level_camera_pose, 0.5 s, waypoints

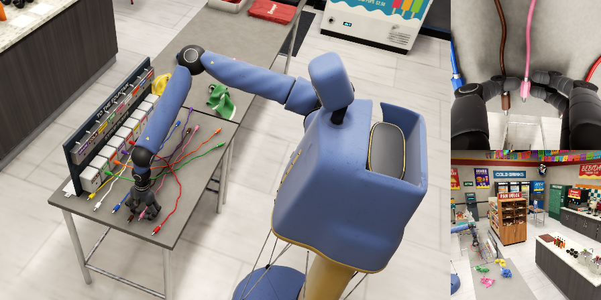R -247 1544 1109, -3 100 -6, 95 1 -30, 16, tips 0 -20 158, 15 18 159, -15 18 160. Base. Camera 1547, 5 71 71, 100 -8 0
R438886527497600494595501470016t500500500i500500500m500500500 B500500500

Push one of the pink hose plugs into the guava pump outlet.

R438886527498600493595500470014t500498500i500492501
